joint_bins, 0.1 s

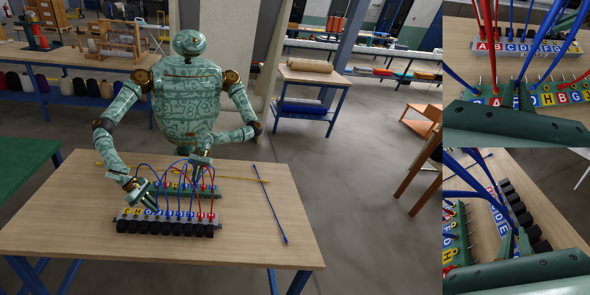R joints 56 40 -59 67 113 -59 -38, 608 -219 97, 36 61 -70, 86 -51 1, 11. L joints 57 22 -86 108 37 -78 84, 468 -26 94, 62 -35 -70, -50 -86 -1, 10. Torso joints 405. Base. Camera 1302 -196 870, -78 27 -56, 26 96 9

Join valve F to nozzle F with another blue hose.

127 127 129 126 128 129 125 1 126 127 127 127 125 129 128 0 128 128 128 128
